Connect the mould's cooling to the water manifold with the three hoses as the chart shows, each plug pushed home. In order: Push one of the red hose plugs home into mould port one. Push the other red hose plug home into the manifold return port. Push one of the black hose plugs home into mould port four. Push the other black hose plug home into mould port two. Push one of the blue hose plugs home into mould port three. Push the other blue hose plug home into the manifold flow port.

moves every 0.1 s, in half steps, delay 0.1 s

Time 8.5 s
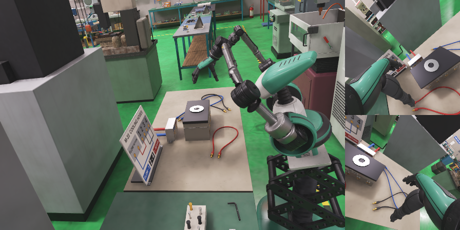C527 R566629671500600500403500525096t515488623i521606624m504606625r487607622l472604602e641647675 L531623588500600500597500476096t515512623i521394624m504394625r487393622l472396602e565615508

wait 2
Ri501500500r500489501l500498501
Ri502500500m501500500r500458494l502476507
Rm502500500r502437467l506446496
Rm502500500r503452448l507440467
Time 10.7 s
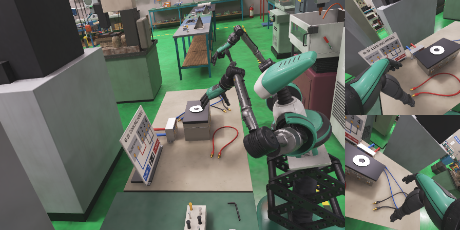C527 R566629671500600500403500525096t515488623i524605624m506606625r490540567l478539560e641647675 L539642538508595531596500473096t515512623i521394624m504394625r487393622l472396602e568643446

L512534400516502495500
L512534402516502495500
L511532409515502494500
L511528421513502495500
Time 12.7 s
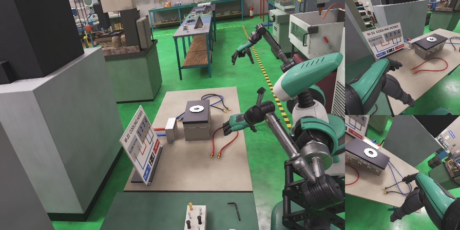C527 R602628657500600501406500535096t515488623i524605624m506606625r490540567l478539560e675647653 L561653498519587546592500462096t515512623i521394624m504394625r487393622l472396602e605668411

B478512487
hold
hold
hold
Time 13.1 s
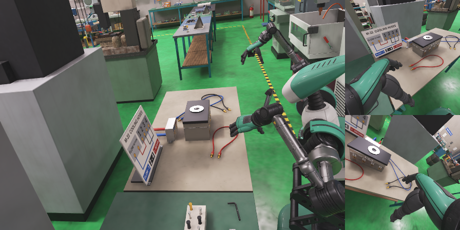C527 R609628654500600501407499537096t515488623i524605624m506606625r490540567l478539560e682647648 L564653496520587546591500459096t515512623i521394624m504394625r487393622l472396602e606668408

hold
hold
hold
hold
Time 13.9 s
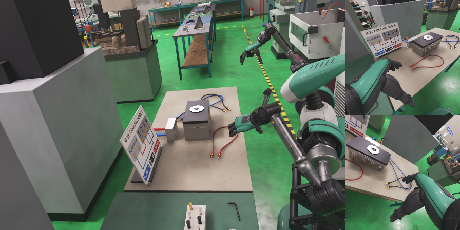C527 R608629654500600500407500537096t515488623i524605624m506606625r490540567l478539560e682647648 L564653496520587546591500459096t515512623i521394624m504394625r487393622l472396602e606668408

R484512477t500506501i500491501m500494500
R466528453t500511501i500486501m500488500
R451540435t500511501i500488500m500488500
R443544425498498501500t500512500i500490500m500488500
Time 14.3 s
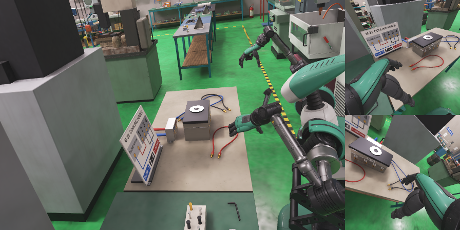C527 R602634646500600501407500537080t515498624i524591626m506595625r490540567l478539560e681648649 L564653496520587546591500459096t515512623i521394624m504394625r487393622l472396602e606668408

R442546421t500512500i500489500m500488500
R441546419497498500500t500512500i500489500m500488500e476490499
R441546419t500512500i500489500m500488500e472484497
R441546419497500502500t500511500i500488500m500488500e466486496
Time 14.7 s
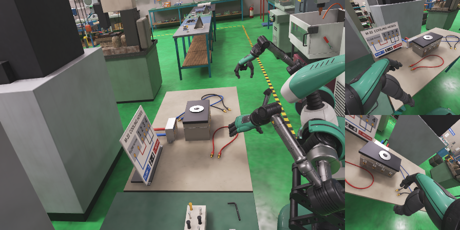C527 R590644629500600500407500536051t515513624i524578626m506580625r490540567l478539560e675646648 L564653496520587546591500459096t515512623i521394624m504394625r487393622l472396602e606668408

R441546422t500510500i500494500m500488500e461486495
R441546422498498501500t500509500i500494500m500495500e454486493
R442546421498498501500t500503500m500496500e449482490
R442548421t500503500e445480485
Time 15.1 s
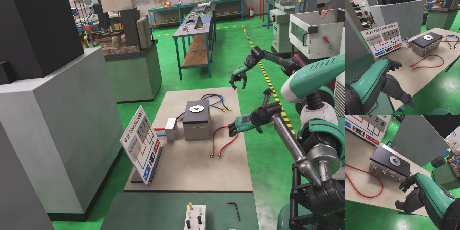C527 R577654612499600498407500536031t515524624i524569626m506570625r490540567l478539560e665643647 L564653496520587546591500459096t515512623i521394624m504394625r487393622l472396602e606668408

R442546421498498501500t500505499i500497499m500496499r500500499l501500499
R441546422t500502500i500500499m500499500l501500500
R439546420497498502500i500501500m500501500
R439546420
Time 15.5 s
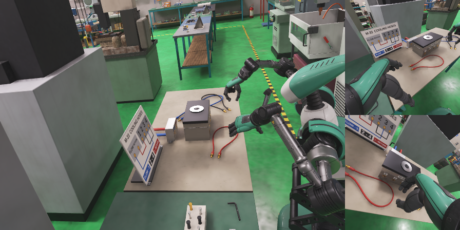C527 R565664595499600497406500534027t515526624i524568625m506568625r490540566l479539559e651639642 L564653496520587546591500459096t515512623i521394624m504394625r487393622l472396602e606668408

R442546421e430488464
R442546421498500501500e431488458
R442546421498498501500e430492454
R441546422497498502500e429498449
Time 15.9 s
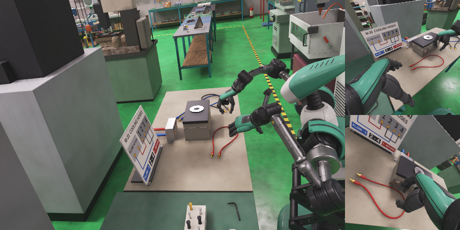C527 R552674578499600496406501534028t515526624i524568625m506569625r490540566l479539560e636637633 L564653496520587546591500459096t515512623i521394624m504394625r487393622l472396602e606668408

R441546422
R441548422
R442548421498500501500
R441546422e441516435
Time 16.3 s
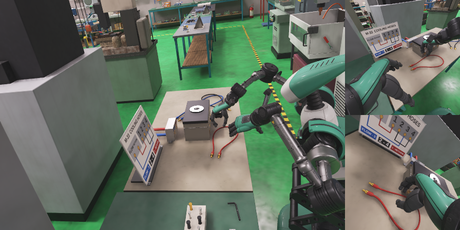C527 R540684561499600495406501533028t515526624i524568625m506569625r490540566l479539560e621639620 L564653496520587546591500459096t515512623i521394624m504394625r487393622l472396602e606668408

R442548424497498502500e445516431
R448552431
R464560452
R480564475
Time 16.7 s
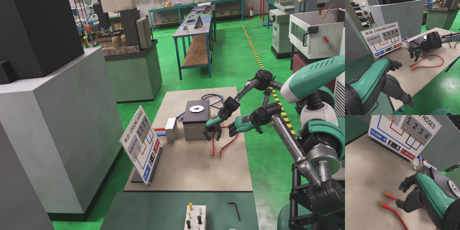C527 R530696546499600494405501532028t515526624i524568625m506569625r490540566l479539560e611644607 L564653496520587546591500459096t515512623i521394624m504394625r487393622l472396602e606668408

R492558493
R497546500
R501526502
R501510502
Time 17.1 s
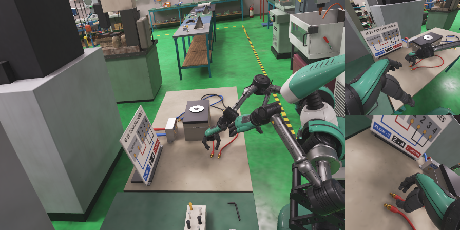C527 R529706545498600494405501532028t515526624i524568625m506569625r490540566l479539560e608648606 L564653496520587546591500459096t515512623i521394624m504394625r487393622l472396602e606668408

hold
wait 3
R500500500
R497504502500498500500
R494508502
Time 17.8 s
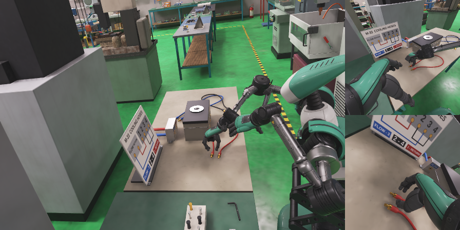C527 R528706545498600494405500532028t515526624i524568625m506569625r490540566l479539560e608649607 L564653496520587546591500459096t515512623i521394624m504394625r487393622l472396602e606668408

R494510502498498501500e500500500
R497510502
R500508503
R500510500
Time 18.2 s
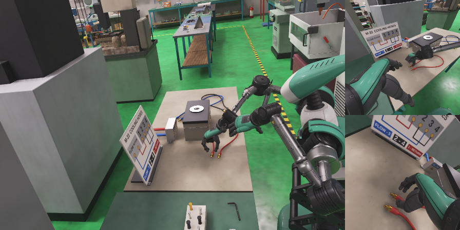C527 R527709546498600493405500531028t515526624i524568625m506569625r490540566l479539560e608649607 L564653496520587546591500459096t515512623i521394624m504394625r487393622l472396602e606668408

R500510500
R500510500
R500510500
R502510499
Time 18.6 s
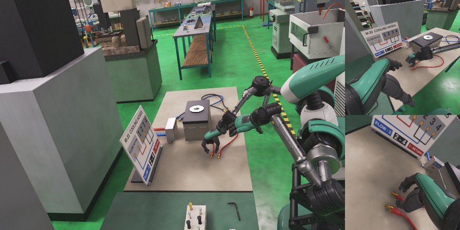C527 R527711546498600493405500531028t515526624i524568625m506569625r490540566l479539560e608650607 L564653496520587546591500459096t515512623i521394624m504394625r487393622l472396602e606668408

R502508499
R500508500
R501510502
R501510502
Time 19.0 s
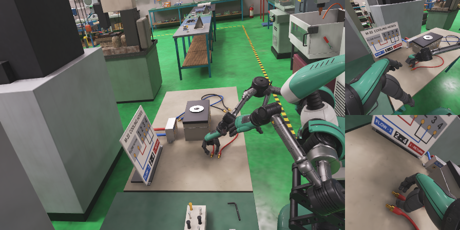C527 R527713546498600493405500531028t515526624i524568625m506569625r490540566l479539560e608651607 L564653496520587546591500459096t515512623i521394624m504394625r487393622l472396602e606668408

R500510500
R500510500
R500510500
hold
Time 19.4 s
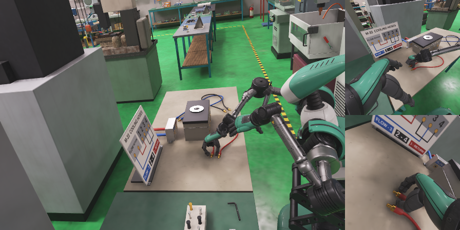C527 R527715546497600493405500531028t515526624i524568625m506568625r490540566l479539560e608652607 L564653496520587546591500459096t515512623i521394624m504394625r487393622l472396602e606668408

R500498500
hold
hold
hold
hold
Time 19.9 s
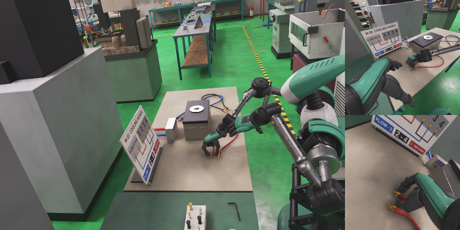C527 R527715546498600493405500531028t515526624i524568625m506569625r490540566l479539560e608652607 L564653496520587546591500459096t515512623i521394624m504394625r487393622l472396602e606668408

hold
R502500503
R502500503502498499500
hold
hold
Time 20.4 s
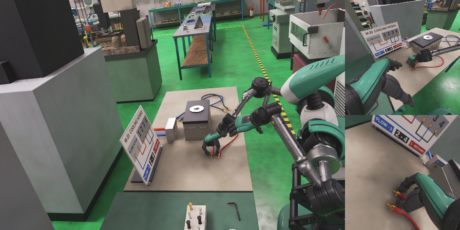C527 R527715546498600494405500530028t515526624i524568625m506569625r490540566l479539560e608652607 L564653496520587546591500459096t515512623i521394624m504394625r487393622l472396602e606668408

Rt500503500i500497500m500498500
Rt500505500i500495500m500495500
R501500502t500505500i500495500
Rt500505500i500494500m500495500
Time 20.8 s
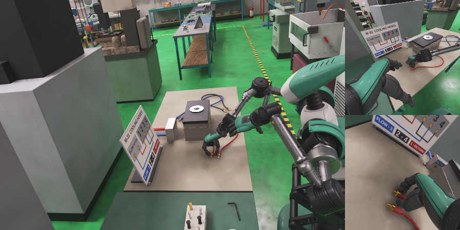C527 R528715546498600494405500530019t515530624i524564626m506564625r490540566l479539560e608652607 L564653496520587546591500459096t515512623i521394624m504394625r487393622l472396602e606668408

Rt500504500i500494500m500496500
Rt500504500i500494500m500496500
Rt500499500i500499500m500496501
Rt500502499i500498499m501500500
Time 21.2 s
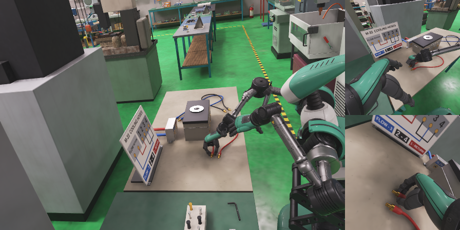C527 R528715546498600494405500530014t515531625i524560626m506560626r490540566l479539560e608652607 L564653496520587546591500459096t515512623i521394624m504394625r487393622l472396602e606668408

Rt501512497i499494498m500497498r500501499l500500499
Rt502522493i498489497m500493496r500500497l500500497
R500494500500502500500t503527489i497486495m499489495
R500468500499508498500r500500497l501500497
